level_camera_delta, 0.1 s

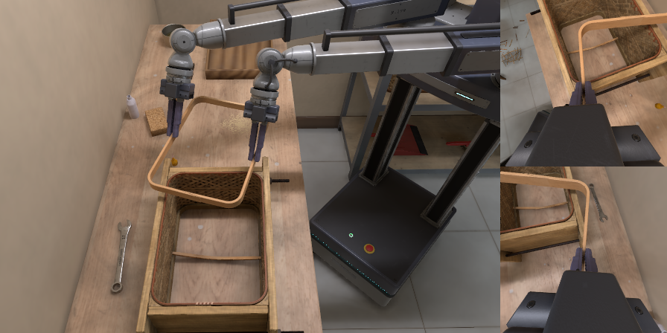R -211 756 731, -17 83 -54, -96 0 29, 5. L 10 756 645, -15 83 -54, -96 0 27, 5. Camera 966, 0 78 63, 100 0 0

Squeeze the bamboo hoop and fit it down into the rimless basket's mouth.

R502500445500491500495 L501500459500495500495
